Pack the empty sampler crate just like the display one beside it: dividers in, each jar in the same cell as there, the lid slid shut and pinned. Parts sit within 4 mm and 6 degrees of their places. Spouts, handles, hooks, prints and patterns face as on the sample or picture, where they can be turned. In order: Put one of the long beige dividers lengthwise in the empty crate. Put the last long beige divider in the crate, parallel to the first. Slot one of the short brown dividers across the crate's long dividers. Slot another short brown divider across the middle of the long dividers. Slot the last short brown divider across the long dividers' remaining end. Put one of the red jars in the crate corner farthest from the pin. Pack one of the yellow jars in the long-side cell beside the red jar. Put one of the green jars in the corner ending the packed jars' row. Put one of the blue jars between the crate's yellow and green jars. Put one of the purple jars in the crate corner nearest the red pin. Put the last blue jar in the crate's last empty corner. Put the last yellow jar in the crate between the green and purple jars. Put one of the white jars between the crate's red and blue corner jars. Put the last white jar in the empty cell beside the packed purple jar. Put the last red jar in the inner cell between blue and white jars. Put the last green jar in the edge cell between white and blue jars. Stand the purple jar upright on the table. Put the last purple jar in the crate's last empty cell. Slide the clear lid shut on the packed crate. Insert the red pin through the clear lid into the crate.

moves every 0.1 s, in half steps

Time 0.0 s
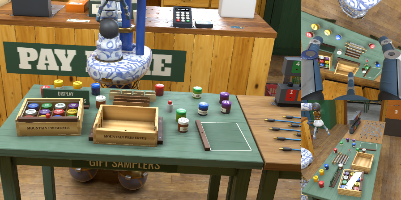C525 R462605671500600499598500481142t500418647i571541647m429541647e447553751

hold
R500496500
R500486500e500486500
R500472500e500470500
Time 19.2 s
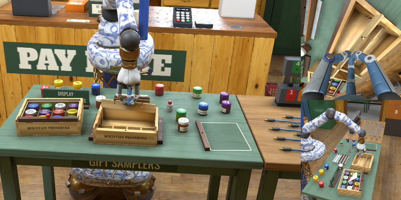C525 R483662574500600501498501400000t500491646i504505645m494504645e469557642

R499500492
hold
hold
hold
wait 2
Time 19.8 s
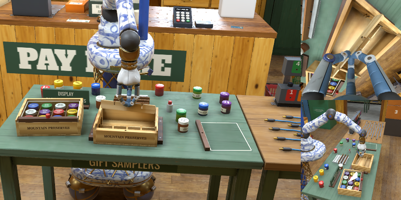C525 R483662573500600500498500400000t500491646i504505645m494504645e469558642

R500500500500498500500
hold
R501502502501494497500
R501504502501490497500
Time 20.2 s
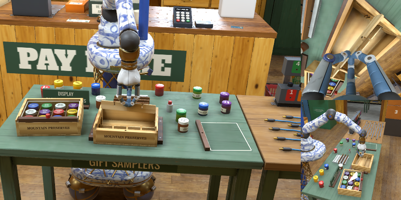C525 R483662573500600500500500400000t500491646i504505645m494504645e468558641

R499508503501492497500
R501514502499494498500
R501522502
R500530500
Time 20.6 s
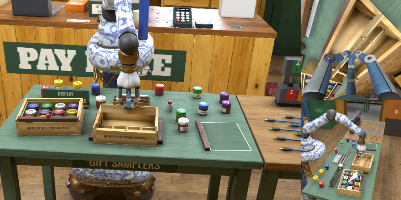C525 R483666574502600501505500400000t500491646i504505645m494504645e467559640

R500538500
R500540500
R501540502
R500538500500500500500
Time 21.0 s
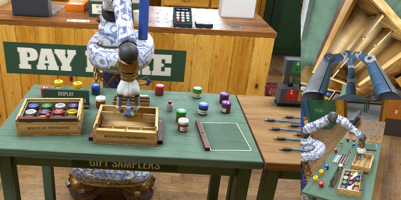C525 R483675574502600501505501400000t500491646i504505645m494504645e468563638

R500536500
R500530500t500520488i478485481m522487483
R500520500t500507496i492494494m508495495
R500508500t500499500i501500500m499500500
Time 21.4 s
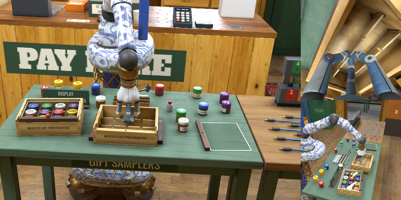C525 R483680574501600501505501400000t500491646i504505646m494505645e468567636

R500502500t500499500i501500500m499500500
Rt500499500i501501500m499501500
Rt500499499i501501499m499501499
Rt500495500i506503500m496502500
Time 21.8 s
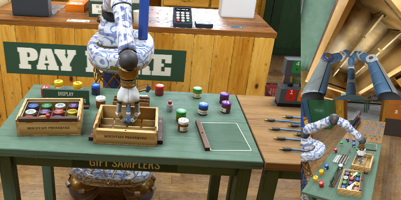C525 R483680574502600501505501400006t500488646i506507646m491506645e468568636

Rt500492500i511504500m494503501
Rt500494500m494503501
Ri506501501
Rm497501501
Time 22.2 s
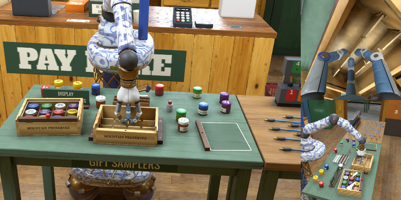C525 R483680574502600501505501400021t500481646i516510646m485509646e468568636

R500496500
R500488500t500499500i501500500m498501500
R499468503t500497500i502501500m497502500
R500444506
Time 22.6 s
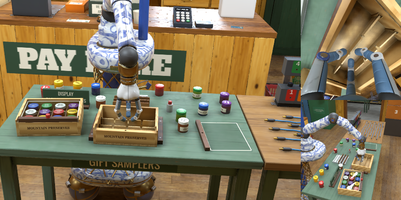C525 R483676574502600500505500400025t500479646i518510647m482510646e468566637

R501428523
R501420542m499500500
R502432571501502502500
R501454596501504502500
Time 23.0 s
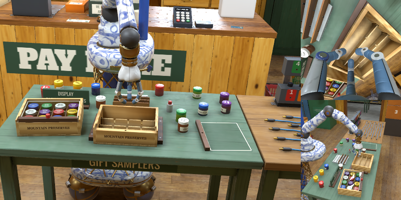C525 R484661585501600500504500400027t500478646i519511647m481511646e468551646

R502480617501506502500
R501498630503506501500
R500516632503504501500
R501532628503504501500
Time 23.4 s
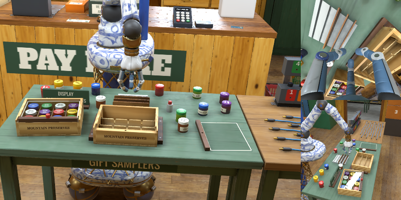C525 R484662611501600499501499400028t500478646i519511647m481511646e468538660

R500540613503504501500
R501540590503504501500
R500532561
R500520534500502500500
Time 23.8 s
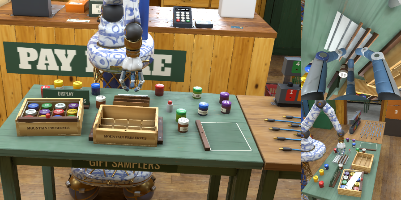C525 R485669627500600500498500400028t500478646i519511647m481511646e471535664

R499510515
hold
hold
R500500500
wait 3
R502500499
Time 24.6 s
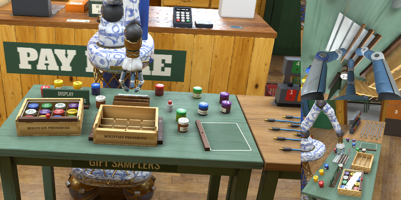C525 R484671629500600500498500400028t500478646i519511647m481511646e471536664

R502502499
R502510499
R502518499
R502528499
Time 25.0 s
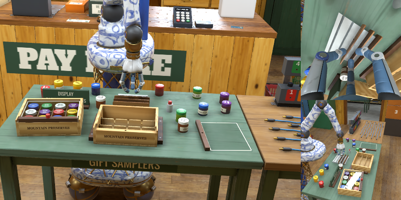C525 R485673629500600500498500400028t500478646i519511647m481511646e472537663

R500534500t500502500i497498500m502499500
R500534500t500504500i496497500m504498500
R501528502t500504500i495497500
R501520502500500500500t500504500i495497500m504498500
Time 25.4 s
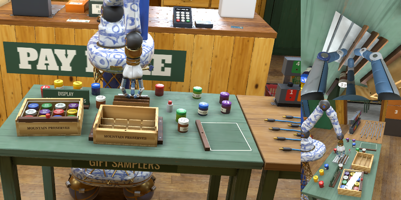C525 R485679629500600500498500400022t500481646i516509647m483510646e474541658

R500510500t500504500i495497500m504498500
R499504498t500504500i495497500m504498500
Rt500504500i495497500m504497500
Rt500504500i495497500m504497500
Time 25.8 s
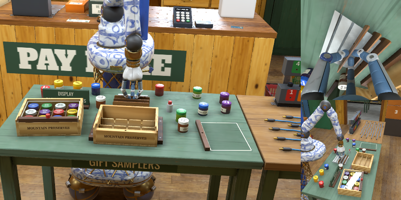C525 R485681629500600500498500400010t500486646i510505647m488507647e475543656

Rt500504500i495497499m504497500
Rt500499500i499500499m505498500
Rm505497500
R500498500m505497499
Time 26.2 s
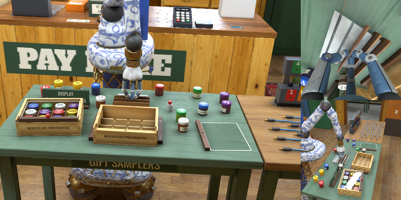C525 R485681629500600500498500400005t500486647i507505647m492505647e475543656

R500492500t500512495i486492492m512493492
R500482500t500522488i475485481m523487480
R501460497500498500500t500528482i468481471m530483471
R501436491500492500500t500526483m529483472
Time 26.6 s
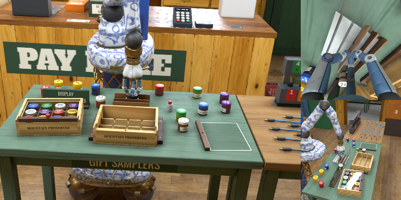C525 R485677629500600500498500400000t500489646i505503645m495503646e473540659

R504426473500480500500
R510428453502466499500i470482472
R515448428502450499500
R520472410500434500500
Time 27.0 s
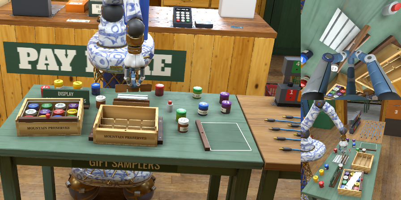C525 R487663620500600500522500402000t500489646i505503645m495503646e468535664

R522490397500426500500
R522498390499422498500
R521502388499420498500
R522502390499418498500
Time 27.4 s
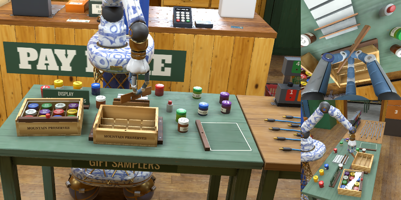C525 R491661597500600501571501429000t500489646i505503645m495503646e465545651

R524502392497420499500
R523502394497422499500
R520502405497430499500
R517500421497442499500
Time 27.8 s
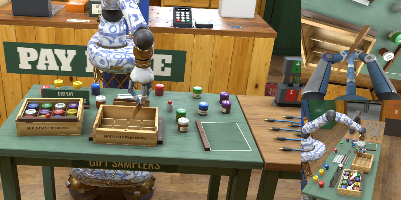C525 R496661575499600501598501478000t500490646i505503645m495503646e464561639

R512500446497462499500
R507502470497478499500
R505500488497490499500
R501500496499496498500
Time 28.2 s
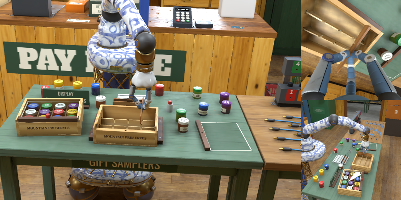C525 R497662568500600501600500497000t500490646i505503645m495503646e465568635

hold
R500500500
R501498502498500501500
hold
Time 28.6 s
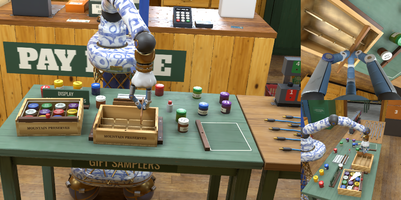C525 R497662567500600500600500498000t500490646i505503645m495503646e465568635

R500500500
hold
hold
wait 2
R500502500501500502500
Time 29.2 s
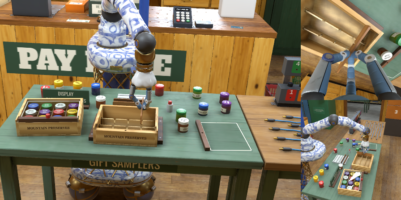C525 R498662567500600500600500498000t500490646i505503645m495503646e465568635

R500506500
R498510501499500503500
R498518501
R500528500
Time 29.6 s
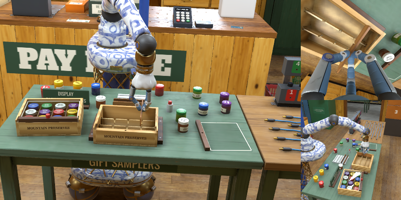C525 R497664567499600500600501498000t500490646i505503645m495503646e466569635

R500538500
R500542500
R501546502
R500546500
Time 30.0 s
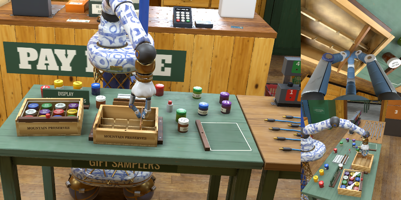C525 R497671567498600500600502498000t500490646i505503645m495503646e467573633

R500540500
R500532500t500519489i476486481m523486481
R500522500t500507497i491495495m509495495
R498512501t500499500i501500500m499500500
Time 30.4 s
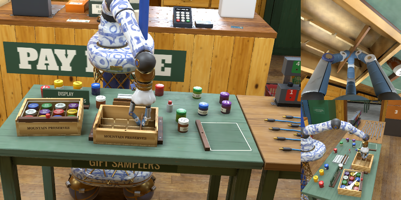C525 R497680567498600500600502498000t500489646i505504646m495503646e467578631

Rt500499500i501500500m499500500
Rt500499499i501500499m499500499
R500500500t500499499i501501499m499501499
Rt500495499i506503499m494503499
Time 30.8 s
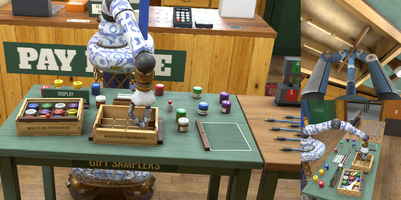C525 R497681567498600500600502498005t500486646i507505646m493505646e467578631

Rt500492500i508504500m490505500
Rt500494501i508504501
Rt500498501i507503502m492504502
R500496500t500501501i507503503m492503503
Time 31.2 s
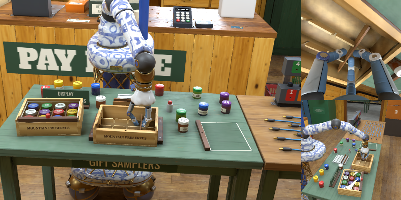C525 R497680567499600499600501498017t500479646i512508645m488508644e467578631

R501490502t500501500i509503503m490504503
R501472502t500498500i510504502m489505502
R499448504500504500500i510504502m490504502
R497436516500514500500i505502500m497501500
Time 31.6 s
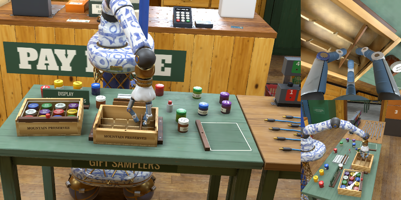C525 R497676567499600499600501498029t500479647i520511647m479512647e467574633

R491444532501526502500i499500500m503499500
R485462553501542502500i497499499
R483480573500560500500i497499499
R479492586500572500500
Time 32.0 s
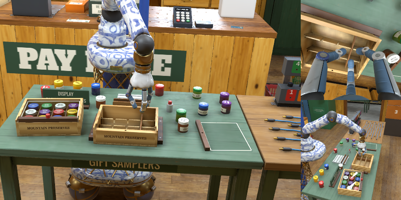C525 R495666578498600499595501468030t500478647i520512647m480512647e465559640

R477498593502578499500
R474500596502580499500
R474498596502582499500
R476500596503580501500
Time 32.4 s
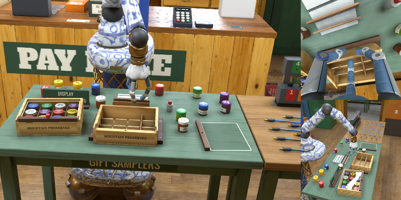C525 R490666595499600499567500426029t500478647i520511646m480512647e467546651

R476504596503580501500
R478512589500574500500
R481518578500564500500
R485518557502548499500
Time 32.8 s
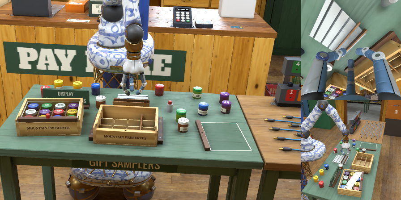C525 R485668617500600499513499401029t500478647i520511646m480512647e470538660

R490516535502530499500
R495510518502516499500
R498506507
hold
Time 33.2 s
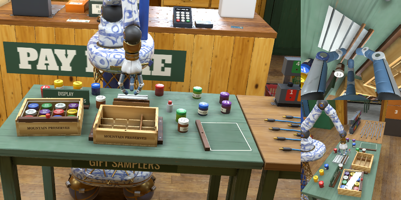C525 R484671622500600500497500400029t500478647i520511646m480512647e471538661

hold
hold
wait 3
R503502501
R504508501
